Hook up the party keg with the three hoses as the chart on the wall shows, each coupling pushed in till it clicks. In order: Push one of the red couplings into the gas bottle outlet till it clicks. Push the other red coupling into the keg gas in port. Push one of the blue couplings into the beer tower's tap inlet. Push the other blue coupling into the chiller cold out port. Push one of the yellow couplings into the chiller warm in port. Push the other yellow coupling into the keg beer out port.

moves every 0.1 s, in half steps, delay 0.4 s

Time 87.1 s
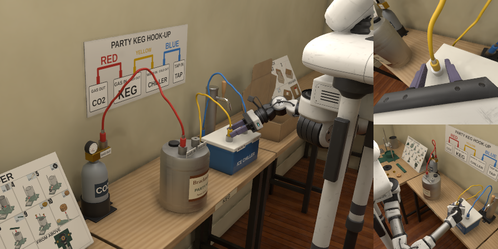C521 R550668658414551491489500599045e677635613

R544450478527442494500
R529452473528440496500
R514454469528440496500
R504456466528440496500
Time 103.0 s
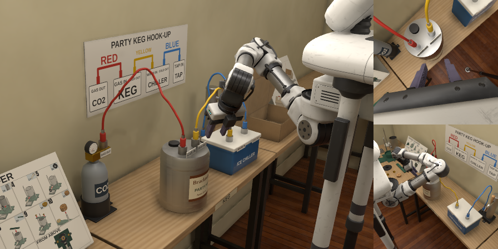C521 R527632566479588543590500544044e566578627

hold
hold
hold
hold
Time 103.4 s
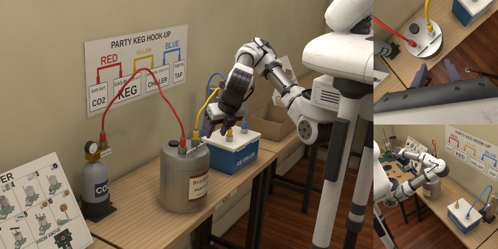C521 R527632566479588543590500544044e566578627

hold
hold
hold
hold
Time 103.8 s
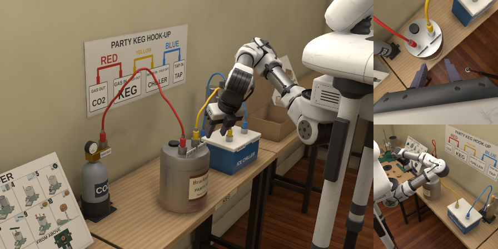C521 R527632566479588543590500544044e566578627

done
